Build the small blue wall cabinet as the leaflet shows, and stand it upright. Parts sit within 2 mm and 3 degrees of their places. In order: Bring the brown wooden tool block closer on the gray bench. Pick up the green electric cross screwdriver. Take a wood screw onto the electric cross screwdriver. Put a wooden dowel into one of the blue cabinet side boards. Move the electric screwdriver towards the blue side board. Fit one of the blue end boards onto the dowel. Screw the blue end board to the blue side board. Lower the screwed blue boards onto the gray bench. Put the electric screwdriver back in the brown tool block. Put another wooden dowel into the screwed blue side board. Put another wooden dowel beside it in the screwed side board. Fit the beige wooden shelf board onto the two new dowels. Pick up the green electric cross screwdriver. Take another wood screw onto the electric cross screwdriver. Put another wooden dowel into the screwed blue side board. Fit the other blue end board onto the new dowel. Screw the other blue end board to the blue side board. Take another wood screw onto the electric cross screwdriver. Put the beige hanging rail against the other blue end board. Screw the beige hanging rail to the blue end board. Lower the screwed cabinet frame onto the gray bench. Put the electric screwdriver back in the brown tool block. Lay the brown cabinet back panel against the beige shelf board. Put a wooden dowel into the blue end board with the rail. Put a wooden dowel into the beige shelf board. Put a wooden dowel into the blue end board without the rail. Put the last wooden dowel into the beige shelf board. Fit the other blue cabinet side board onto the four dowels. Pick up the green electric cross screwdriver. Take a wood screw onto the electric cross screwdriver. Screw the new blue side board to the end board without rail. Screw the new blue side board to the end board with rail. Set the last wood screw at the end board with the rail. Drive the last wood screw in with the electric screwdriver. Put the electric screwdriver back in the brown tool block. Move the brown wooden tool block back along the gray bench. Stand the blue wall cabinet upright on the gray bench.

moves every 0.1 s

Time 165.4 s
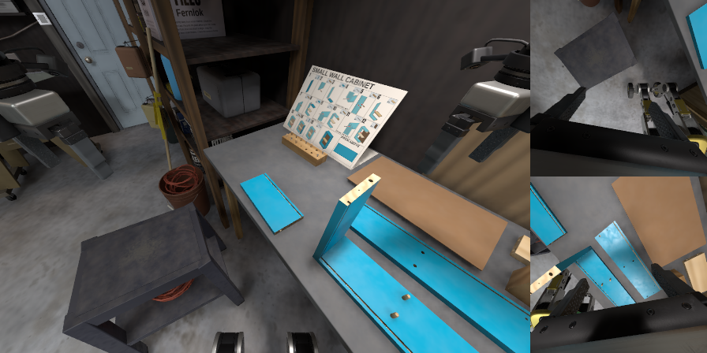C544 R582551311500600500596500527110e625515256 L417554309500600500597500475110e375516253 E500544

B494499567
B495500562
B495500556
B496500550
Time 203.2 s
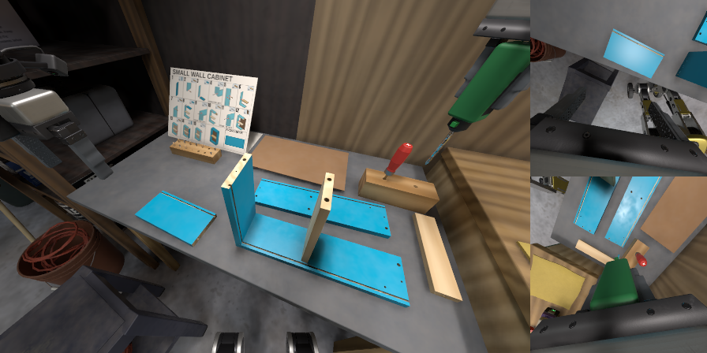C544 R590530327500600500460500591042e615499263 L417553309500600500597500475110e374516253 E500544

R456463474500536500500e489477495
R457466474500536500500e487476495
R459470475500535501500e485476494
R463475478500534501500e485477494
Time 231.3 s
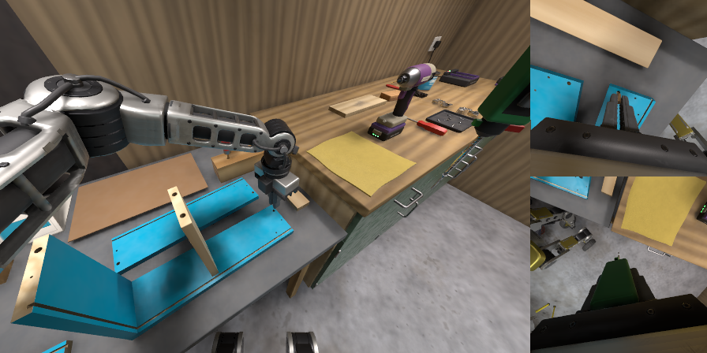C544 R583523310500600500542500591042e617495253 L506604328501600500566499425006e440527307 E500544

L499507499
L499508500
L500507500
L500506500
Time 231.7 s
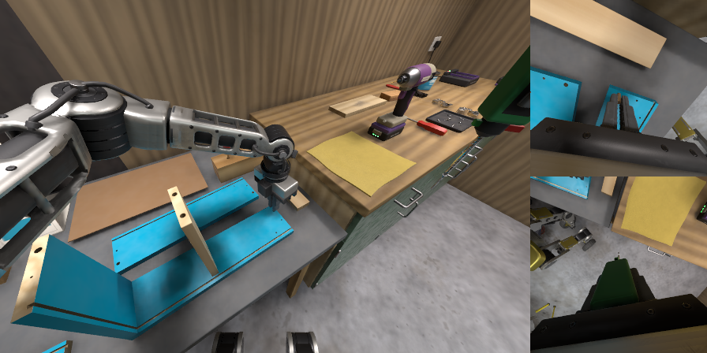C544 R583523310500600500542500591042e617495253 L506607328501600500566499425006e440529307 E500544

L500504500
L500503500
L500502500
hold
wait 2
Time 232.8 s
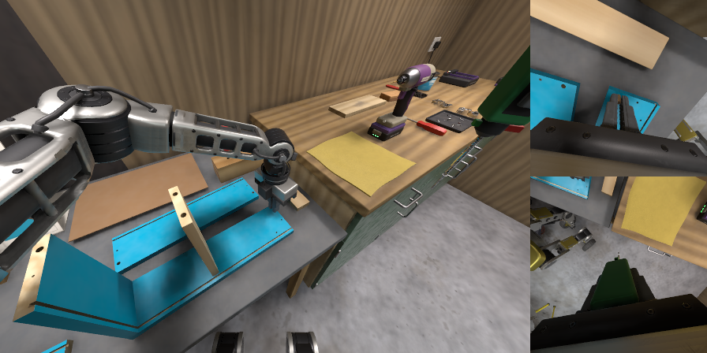C544 R583523310500600500542500591042e617495253 L506609328501600500566500425006e441531307 E500544

L499512499
hold
hold
L499508499
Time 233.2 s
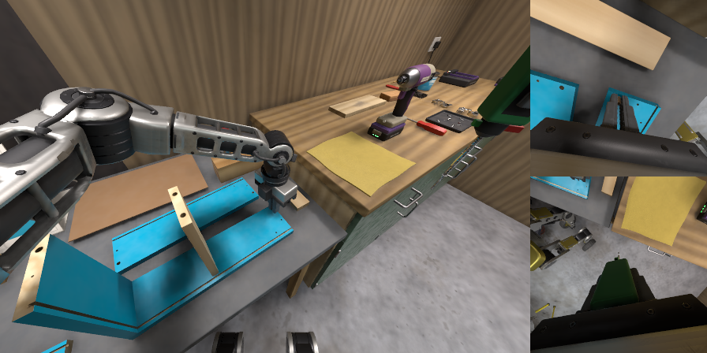C544 R583523310500600500542500591042e617495253 L506610328501600500566500425006e441531307 E500544

hold
hold
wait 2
L499503499
L499500499
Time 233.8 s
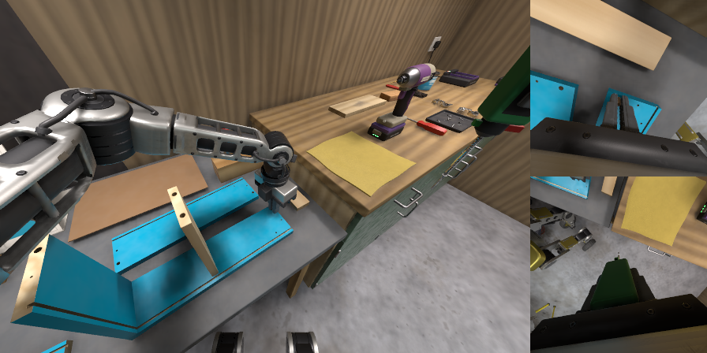C544 R583523310500600500542500591042e617495253 L506611328501600500566500425006e441531307 E500544

L499499499
L499499499500501501514
hold
L500499500500500500500
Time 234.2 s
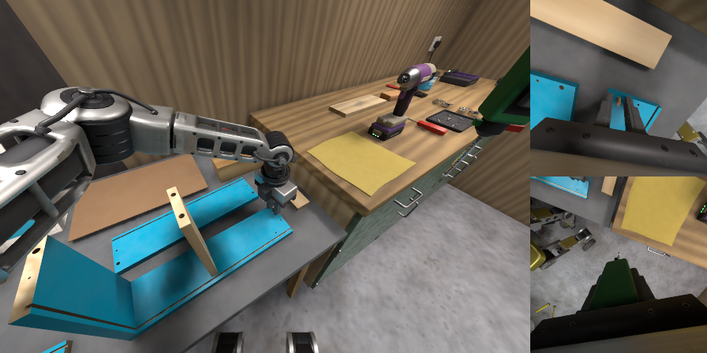C544 R583523310500600500542500591042e617495253 L506611328500600500565500424020e441531307 E500544

hold
L500498500
L499492500
L496484500500502499516
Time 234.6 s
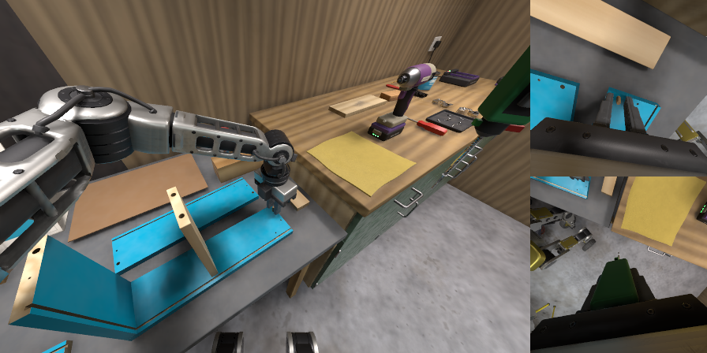C544 R583523310500600500542500591042e617495253 L506609328500600500565500424020e441530307 E500544

L483481501500506497500
L468481503499511495522
L454486505499515493500
L445491506499517492519
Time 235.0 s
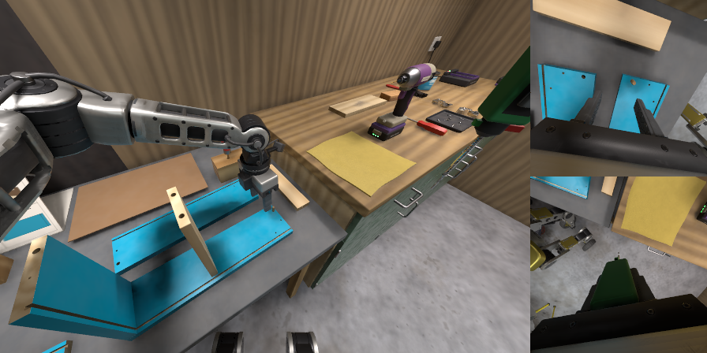C544 R583523310500600500542500591042e617495253 L494602329507600499553495416057e425527304 E500544

L441494506500518492500e441498477
L441494506500517492518
L441493506501516493500
L441494506501516493514
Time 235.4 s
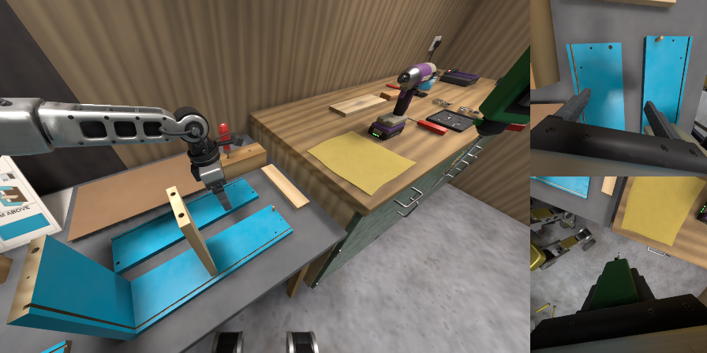C544 R583522310500600500542500591042e617495253 L468598332518598496530491405094e401527293 E500544

L441494506501516492500
L441494506502516492500
L441493506503516492500
L441494506503516492500
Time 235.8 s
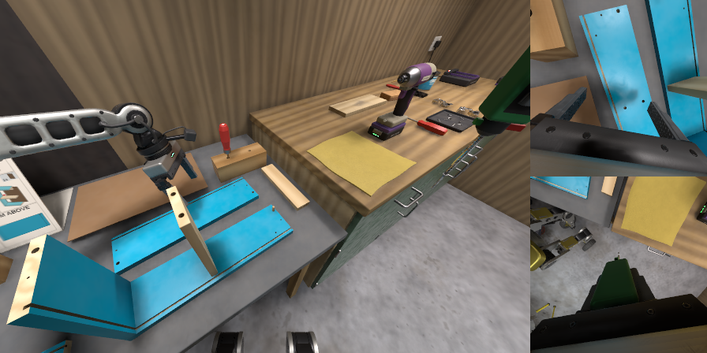C544 R583522310500600500542500591042e617495253 L443595334529595493506491401108e386530279 E500544

L441494506504517492500e484503478
L443494506505518491500e489501485
L454495505504515492500
L468496503503511494500
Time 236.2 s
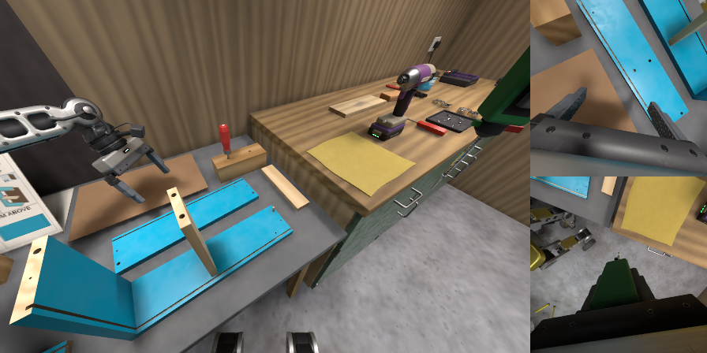C544 R583523310500600500542500591042e618495253 L420593337540591491482498402108e381532272 E500544

L484498501
L495500500501502500500
hold
hold
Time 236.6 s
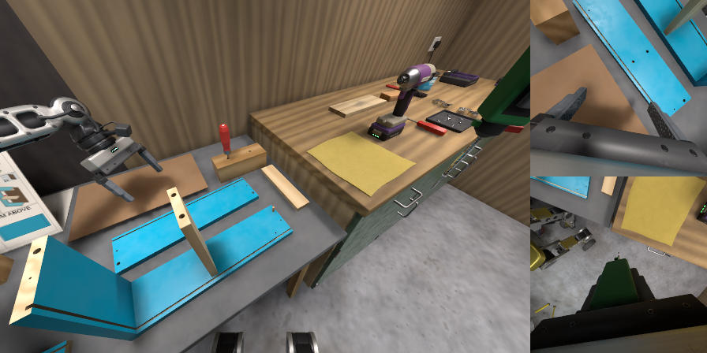C544 R583523310500600500542500591042e617495253 L415593337542590490476500403108e381532271 E500544

hold
hold
B499500503
B497500511
B493500523
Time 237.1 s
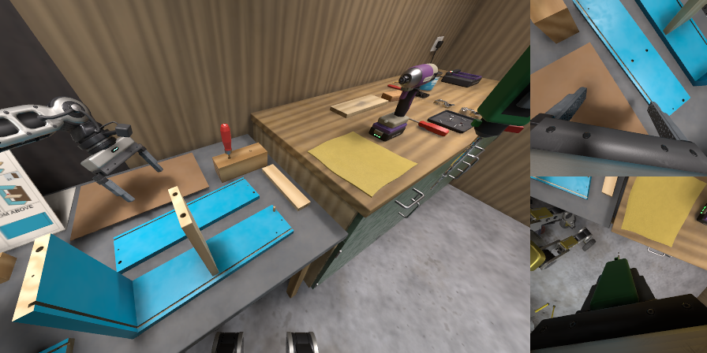C544 R583523310500600500542500591042e617495253 L415593337541591490476500403108e381532271 E500544

B489500536
R499498500 L499499499 B485499547
B482499557
R499499500 L499500499 B479499565
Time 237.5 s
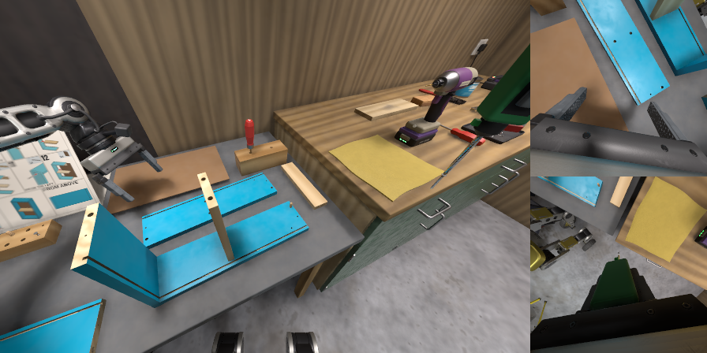C544 R583523310500600500542500591042e616495255 L415593337541591490476500403108e380532267 E500544

B477499571
L499500499 B476498575
B476498578
R500499500 B476498578
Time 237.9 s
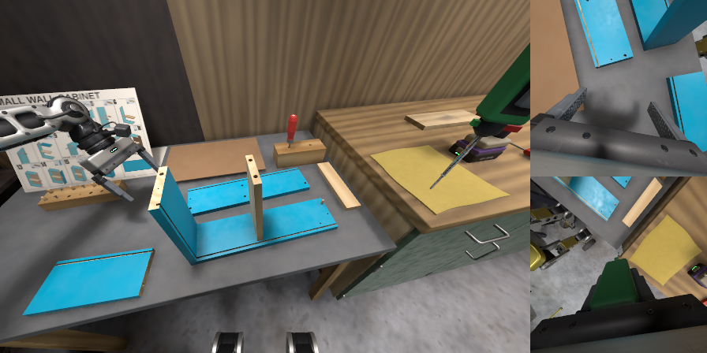C544 R582523310500600500542500591042e616495255 L415593337541591490476500403108e379532266 E500544

B476498576
B477498572
B479499567
B482499560
